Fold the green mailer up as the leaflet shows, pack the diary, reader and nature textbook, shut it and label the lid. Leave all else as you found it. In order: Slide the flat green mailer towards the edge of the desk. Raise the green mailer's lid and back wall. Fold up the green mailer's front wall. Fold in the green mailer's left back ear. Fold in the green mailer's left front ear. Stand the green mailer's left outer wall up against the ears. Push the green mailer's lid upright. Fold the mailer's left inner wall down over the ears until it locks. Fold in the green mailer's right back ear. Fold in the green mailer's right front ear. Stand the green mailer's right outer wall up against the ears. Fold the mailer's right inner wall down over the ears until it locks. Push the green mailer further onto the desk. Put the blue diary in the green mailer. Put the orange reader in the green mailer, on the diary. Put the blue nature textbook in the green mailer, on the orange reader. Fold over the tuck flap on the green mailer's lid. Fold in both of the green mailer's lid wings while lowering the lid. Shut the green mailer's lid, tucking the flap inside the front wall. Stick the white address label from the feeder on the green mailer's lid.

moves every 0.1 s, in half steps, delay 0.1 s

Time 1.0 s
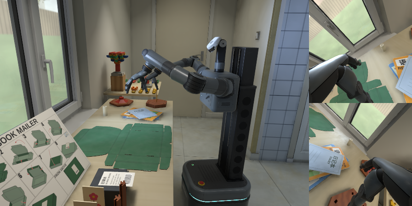C517 R492599666500600500400500490096t517487622i529606624m506607625r482607621e589550725 L474581570500600500599500510096t517513622i529394623m506393625r482393621e550554502

hold
R500498500 L500498500
R500490500e500490500 L500490500e500492500
R500480500e500480500 L500482500e500480500
R500474500e500472500 L500474500e500472500
R500466500e500466500 L502466501e500466500
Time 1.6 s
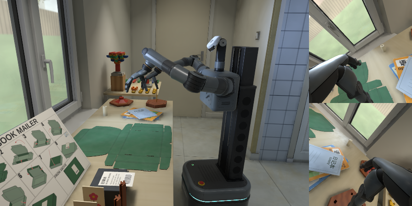C517 R492596666500600500400500491096t517487622i529606624m506607625r482607621e589548725 L474579570501600500599500510096t517513622i529394623m506393625r482393621e550552502

R500458500e500462500 L502456501e500460500
R502450501e500460500 L500450500e499456502
R502450501e500458500 L501450498e500456500
R501454498e500456500 L501454498e500456500
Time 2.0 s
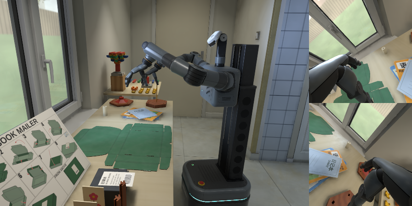C517 R492587666500600500400500491096t517487622i529606624m506607625r482607621e589540725 L474569570500600500599500510096t517513622i529394623m506393625r482393621e550543502

R500458497e500456500 L500458500e500458500
R498460499e500458500 L500460500e500458500
R500460500e500460500 L500460500e500458500
R502462501e500460500 L500462500e500460500
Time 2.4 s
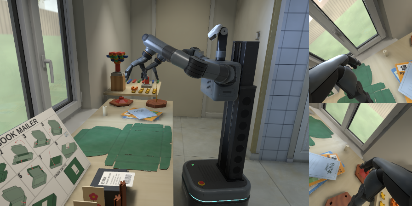C517 R492577666500600500400500490096t517487622i529606624m506607625r482607621e589530725 L474560570500600500599500510096t517513622i529394623m506393625r482393621e550533502

R500458500e500458500 L500458500e500460500
R500456500e500458500 L500456500e500460500
R500460500e500460500 L500460500e500458500
R500460500e500460500 L500460500e500458500
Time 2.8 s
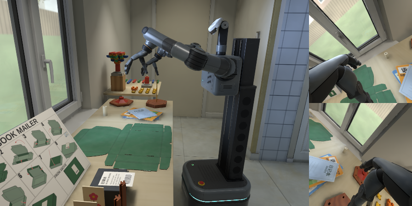C517 R492568666500600500400500490096t517487622i529606624m506607625r482607621e589521725 L474550570500600500599500510096t517513622i529394623m506393625r482393621e550524502

R500460500e500460500 L500460500e500460500
R500462500e500460500 L502462501e500462500
R501460498e500460500 L502460501e500460500
R500460500e500460500 L500460500e500460500
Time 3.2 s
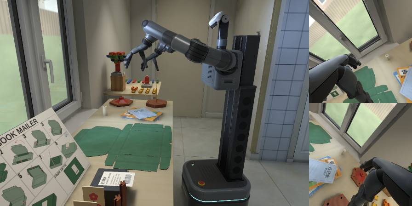C517 R492559666500600500400500490096t517487622i529606624m506607625r482607621e589512725 L474542570500600500599500510096t517513622i529394623m506393625r482393621e550515502

R500460500e500460500 L500460500e500460500
R500460500e500460500 L500460500e500462500
R500460500e500460500 L500458500e500460500
R502462501e500462500 L501462498e501462498
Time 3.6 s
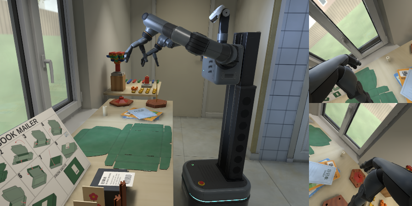C517 R492550666500600500400500490096t517487622i529606624m506607625r482607621e589503725 L474533570500600500599500510096t517513622i529394623m506393625r482393621e550507502

R500460500e500460500 L501462498e501460498
R500460500e500458500 L500460500e500460500
R501458498e500458500 L500458500e500460500
R500460500e500460500 L500460500e500458500
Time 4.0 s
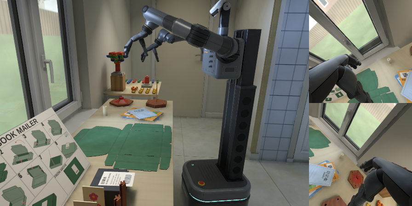C517 R492540666500600500400500491096t517487622i529606624m506607625r482607621e589492725 L474523570500600500599500510096t517513622i529394623m506393625r482393621e550495502

R500462500e500462500 L500462500e500460500
R500468500e500462500 L500468500e501464498
R500476500e500464500 L500476500e500470497
R500484500e500478500 L500484500e500480497
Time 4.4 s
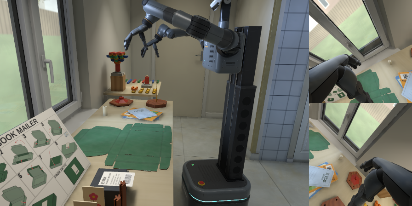C517 R492533666500600500400500491096t517487622i529606623m506607625r482607621e589485725 L474516570500600500599500510096t517513622i529394623m506393625r482393621e550489502

Re500492500
hold
hold
hold
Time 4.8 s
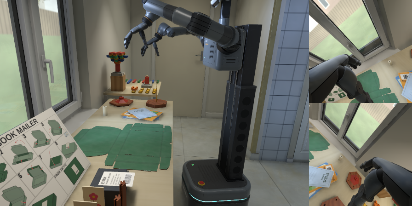C517 R492532666500600500400500490096t517487622i529606623m506607625r482607621e589482725 L474514570501600500599500510096t517513622i529394623m506393625r482393621e550486502

hold
B497500503
B489500513
B478499529
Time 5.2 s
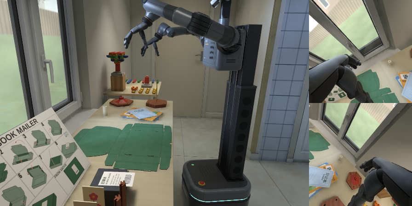C517 R492532665500600500401500490096t517487622i529606623m506607625r482607621e589482725 L475514569501600500599499511096t517513622i529394623m506393625r482393621e550486502

R508496496 L510496497 B467499545
L513494492 B457498556
L512494494 B450497563
R506496499 B445496569
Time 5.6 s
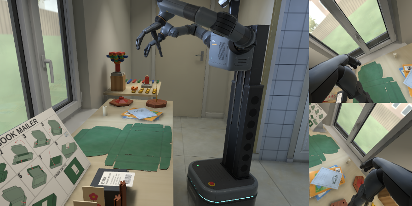C517 R501532649500600500403500476096t517487622i529606623m506607625r482607621e588482722 L497514551501600500597499524096t517513622i529394623m506393625r482393621e576486496

B443496571
L500498503 B444496569
B447497564
B452497558
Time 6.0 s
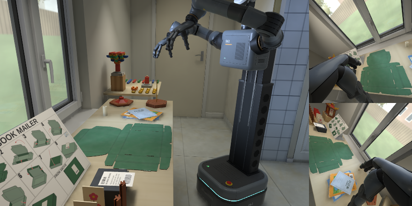C517 R519531626500600500410500455096t517487622i529606623m506607625r482607621e587482716 L536514530500600500589500545096t517513622i529394623m506393625r482393621e625486493

B460498550
L494502501 B469498538
R494502501 L492504501 B480499523
R492504501 B491499509
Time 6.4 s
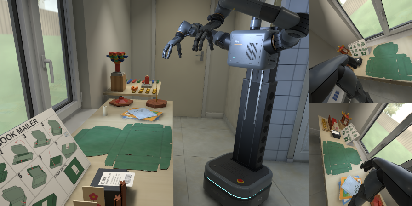C517 R533531614499600500418499443096t517487622i529606623m506607625r482607621e587482713 L565513521500600500582500557096t517513622i529394623m506393625r482393621e661486499

R492504501 L489502502 B502499504
L490502500 B510500510
B516500521
L500502493 B521500532
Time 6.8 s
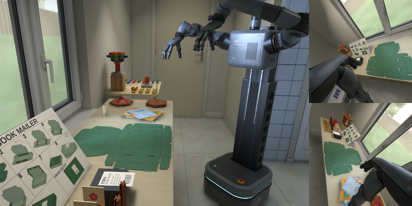C517 R531531612500600500419500442096t517487622i529606623m506607625r482607621e586482712 L564514519500600500581500559096t517513622i529394623m506393625r482393621e663486499

B527501540
R502498494 L504502495 B534501548
B540502554
B544502559
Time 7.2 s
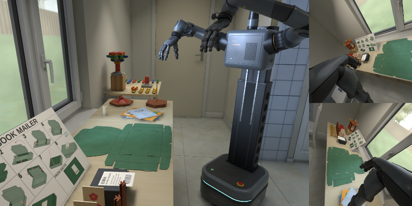C517 R524531586499600500426499432096t517487622i529606623m506607625r482607621e568482694 L568513499500600500573500568096t517513622i529394623m506393625r482393621e668486491

R496502495 L498502493 B548503564
B553504569
B556504574
B560505577
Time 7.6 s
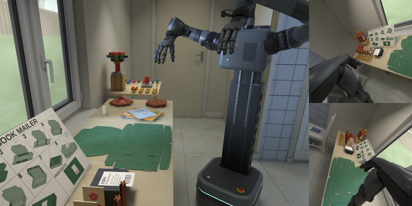C517 R517531536500600500443500418096t517487622i529606623m506607625r482607621e534482647 L579514460500600500556500583096t517513622i529394623m506393625r482393621e680486474

B562505579
R501502496 B563505580
B564506580
B566506582
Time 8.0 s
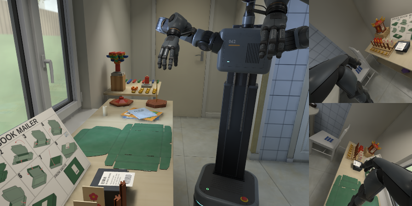C517 R521532487500600500462500407096t517487622i529606623m506607625r482607621e516482607 L598514427501600500537499593096t517513622i529394623m506393625r482393621e691486464

B565506580
B563505576
B562505575
B559505572
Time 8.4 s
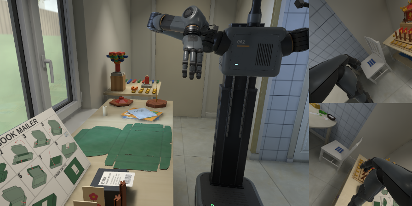C517 R542532427500600500490500401096t517487622i529606623m506607625r482607621e503482534 L632514391500600501510499600096t517513622i529394623m506393625r482393621e714486452

B556505569
B553504564
B549504558
R500498503 B544503553
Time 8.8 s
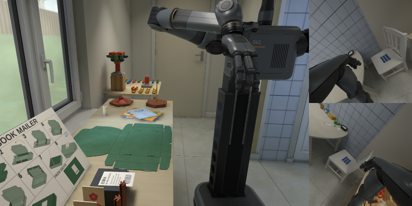C517 R564532392500600500508500400096t517487622i529606623m506607625r482607621e506482495 L660514373500600501491499600096t517513622i529394623m506393625r482393621e727486448

B539503547
B533502540
L499498504 B528502532
R496498505 L496498505 B522502524
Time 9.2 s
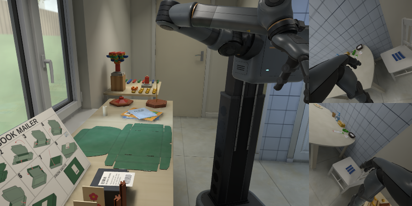C517 R587532367500600500523500403096t517487622i529606623m506607625r482607621e514482458 L685514363500600501477499597096t517513622i529394623m506393625r482393621e740486447

B515501516
R495498504 B509501507
L494496505
L495496504 B500501497
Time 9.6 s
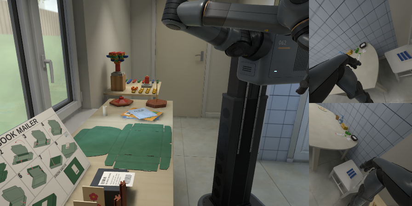C517 R594532360500600500527500404096t517487622i529606623m506607625r482607621e519482445 L692514359500600501472499596096t517513622i529394623m506393625r482393621e745487446

B499501492
B500501487
B500501481
B500501474
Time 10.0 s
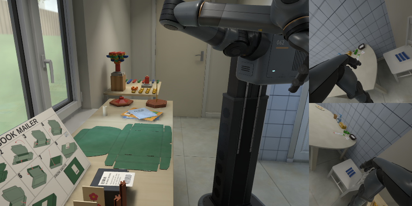C517 R588531362500600500523500403096t517487622i529606623m506607625r482607621e517482450 L686514357500600500476500597096t517513622i529394623m506393625r482393621e743486441

R497500500 B500501468
L496498502 B501501463
R498500503 B501501458
B501501452
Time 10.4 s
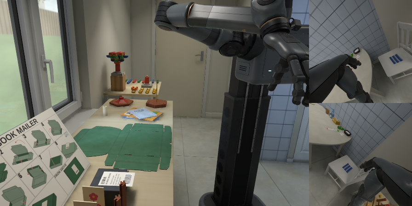C517 R575531367500600500514500401096t517487622i529606623m506607625r482607621e513483459 L672514353500600500486500599096t517513622i529394623m506393625r482393621e738486433

L498500499 B501501447
B501501443
B501501439
B501501435
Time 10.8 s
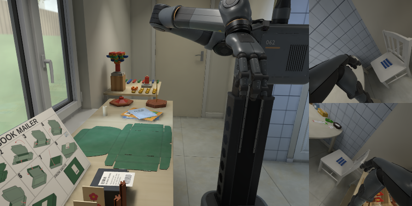C517 R554532378500600500497500400096t517487622i529606623m506607625r482607621e508483478 L647514348500600501502499600096t517513622i529394623m506393625r482393621e726486417

R499498502 B501501432
B502501429
B502501426
B502501422
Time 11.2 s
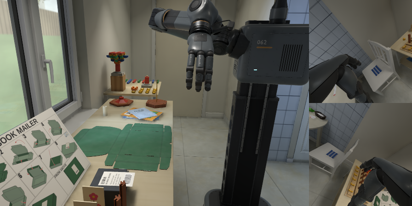C517 R528531400500600500474500404096t517487622i529606623m506607625r482607621e507483511 L611514348500600500526499597096t517513622i529394623m506393625r482393621e701486395

R499500502 L499500502 B502501418
B502501417
R500500503 B501501416
B501502416
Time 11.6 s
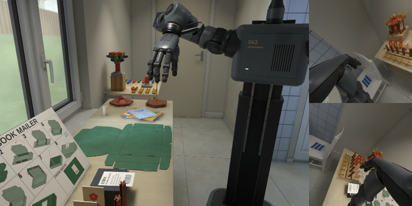C517 R508531425500600500453500412096t517487622i529606623m506607625r482607621e511483534 L578514357500600500546499589096t517513622i529394623m506393625r482393621e681486384

B502502415
B502502414
B502502414
B502502414
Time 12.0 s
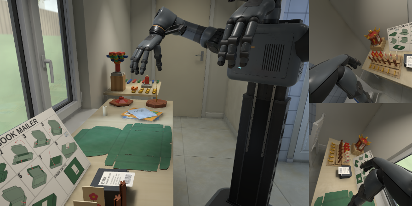C517 R492531463500600500430500429096t517487622i529606623m506607625r482607621e529483571 L540514378500600500570499572096t517513622i529394623m506393625r482393621e641486374

B502502416
B502502417
B502502419
B502502421
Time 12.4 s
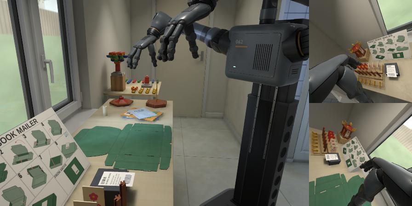C517 R488531495500600500416500446096t517487622i529606623m506607625r482607621e545483589 L515514401501600500584499554096t517513622i529394623m506393625r482393621e617486374

B502502423
B502502426
B502502430
B503502434
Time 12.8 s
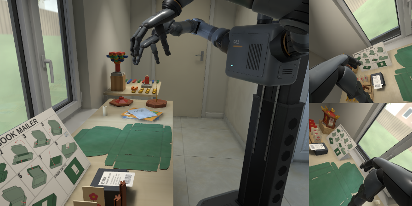C517 R491532528500600500406500467096t517487622i529606623m506607625r482607621e568483607 L496514431501600500594499534096t517513622i529394623m506393625r482393621e589486381

B503503438
R500500497 L500500497 B503503441
L500500497 B503503445
B503503451
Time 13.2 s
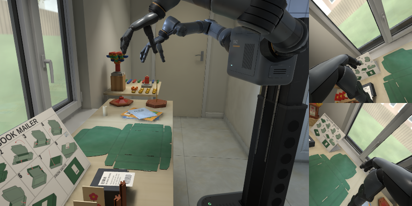C517 R499531554500600500401500485096t517487622i529606623m506607625r482607621e590483617 L486514457501600500599499515096t517513622i529394623m506393625r482393621e567486392

L501500498 B502503455
B502503460
R500498497 B502503467
B502503472
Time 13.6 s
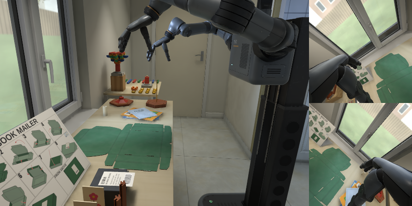C517 R508531571500600500400500499096t517487622i529606623m506607625r482607621e607483621 L481514477500600500600500502096t517513622i529394623m506393625r482393621e552486402

L500500497 B502503477
B501503482
R500500497 L500500497 B501503488
B501503494
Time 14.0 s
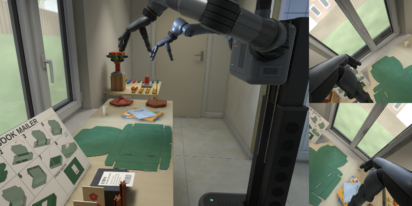C517 R512531579500600500400500505096t517487622i529606623m506607625r482607621e616483623 L480514487501600500600499495096t517513622i529394623m506393625r482393621e545486408

hold
L500500497
hold
hold
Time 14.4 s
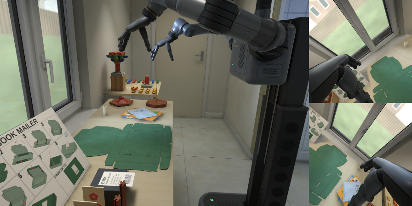C517 R512531579500600500400500506096t517487622i529606623m506607625r482607621e617482623 L480514487500600500600500495096t517513622i529394623m506393625r482393621e544486409

hold
L502500501 B500500500
L501506506504500498500
L504516515515498494500
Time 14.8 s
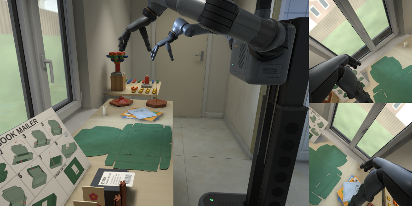C517 R513531580500600500400500506096t517487622i529606623m506607625r482607621e617482623 L480514488501600501600499495096t517513622i529394623m506393625r482393621e544487409

L507526528523496490500
L508534539532494484500e498522496
L511540548543492480500e498526496
L515540556552486474500e500542490
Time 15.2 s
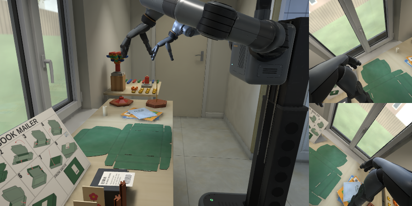C517 R513531580500600500400500506096t517487622i529606623m506607625r482607621e617483623 L482521497512596525599489498096t517513622i529394623m506393625r482393621e544492408

L519538562561480466500e500552490
L516534562570474457500e503554492
L509528562576466450500e506558489
L497518553581458439500e508568489
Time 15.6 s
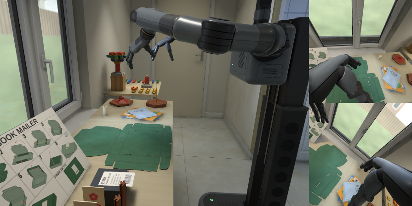C517 R513532579500600500400500506096t517487622i529606623m506607625r482607621e617483623 L486527511526571565593463503096t517513622i529394623m506393625r482393621e544500406

L483508540587448431500e515572486
L462510517590438420500e524582485
L440518490594430413500e529582485
L418538456594422406500e536586485
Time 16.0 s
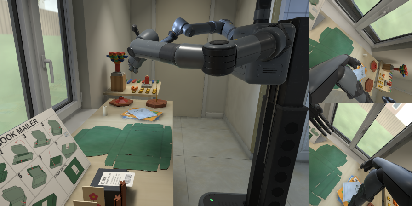C517 R512531580500600500400500506096t517487622i529606623m506607625r482607621e617482623 L479527519509501600558419496096t517513622i529394623m506393625r482393621e547516404

L402566421594416398500e544584485
L398606386594408393500
L409652351592402392500
L438698323590394390500
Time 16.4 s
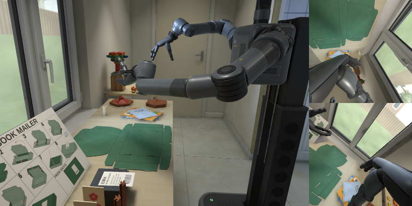C517 R512531580500600500400500506096t517487622i529606623m506607625r482607621e617482623 L456544498431462562504413451096t517513622i529394623m506393625r482393621e556534401

L480732314586390392500
L512718341585394401500
L522654404584410423500e529542515
L514596458580424440500e506528522
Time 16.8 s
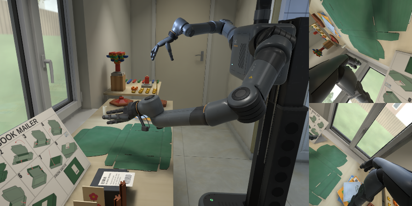C517 R513531579500600500400500506096t517487622i529606623m506607625r482607621e617482623 L452591459404519480511461409096t517513622i529394623m506393625r482393621e569549399

L507566488577430451500e492520527
L512556501573434457500e491516528
L515550506567436461500e491514528
L517548510561438463500e492514527
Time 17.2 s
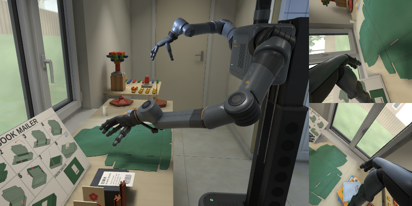C517 R512531580500600500400500506096t517487622i529606623m506607625r482607621e617483623 L455608456437567462553503415096t517513622i529394623m506393625r482393621e570554405

L519544514558442466500e492512524
L520540517551446469500e496510522
L520534520543450473500e496510522
L518530519538454476500e497508518
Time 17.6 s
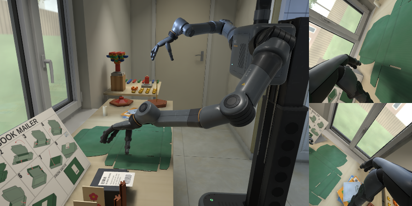C517 R512531579500600500400500506096t517487622i529606623m506607625r482607621e617482623 L461618460472593476586513451096t517513622i529394623m506393625r482393621e568557411

L518526516533460480500e498506516
L516520515526466482500e498506513
L515518514522472484500e499506512
L510514510517478488500e498504509
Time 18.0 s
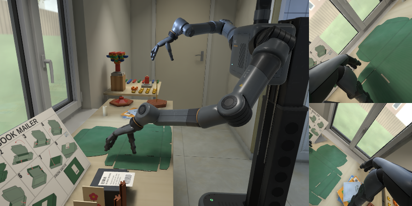C517 R513532579500600500400500506096t517487622i529606623m506607625r482607621e617482623 L465624464491599494598507481096t517513622i529394623m506393625r482393621e567559414

L507508508510486493500e498502506
L504504505505492496500e500500503
hold
hold
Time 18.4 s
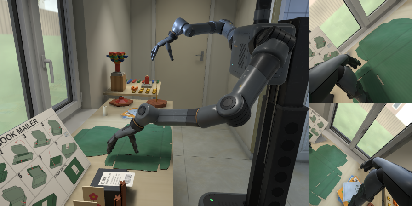C517 R513531579500600500400500506096t517487622i529606623m506607625r482607621e617482623 L467626466497600500600503491096t517513622i529394623m506393625r482393621e567559416

hold
Lt507496501i500497499m500499500
Lt537474501i501488494m500491498r500496499
Lt558444488i503473483m500475493r499487495
Lt552418468i504468476m500467487r497473485
Lt513411453i503476481m500470484r497470480
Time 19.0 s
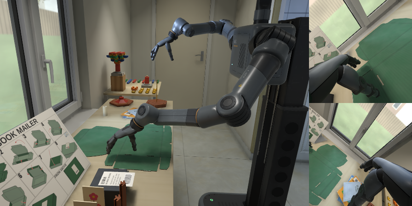C517 R513531579500600500400500506096t517487622i529606623m506607625r482607621e617482623 L467626466497600500600503491091t552491623i530384619m506383623r482388620e567559416

Lt484434462m500478484
Lt476464480i501494494m500488489r499489490
Lt487489494i500498497m500494494r499495495
Lt493496498i501495494
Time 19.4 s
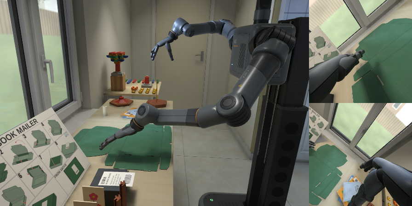C517 R512531579500600500400500506096t517487622i529606623m506607625r482607621e617482623 L467626466497600500600503491029t565401576i533362603m506349604r478359600e567559416

R500496513496504502500t500506502i499494501m500494500r501494500 Lm500499499
R503492532494510505500t500511502i499489501m500488500r501488500 L501502498
R503490555488518509500t500512501i499492501m500488500r501488500 L500502500
R504486574483524512500t500506500i500495500m500495500r500496500e547550511 L500502500
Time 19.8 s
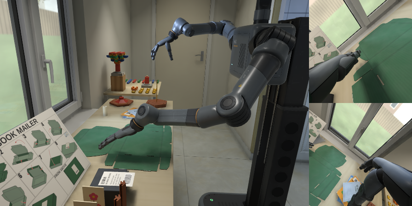C517 R513531582498600498400498509092t517492623i528600625m506601625r483601621e619484624 L467626465497600500600503491028t558397574i533358597m506347602r478356597e567559416

R504482584480528513500t500503500i500496500m500496500r500496500 L500502503
R503482585480528513500t500503500
R504490584480528513500t500514501i499492501m500494500 L500504500
R504498581479526512500t500503500i500498500m500499500
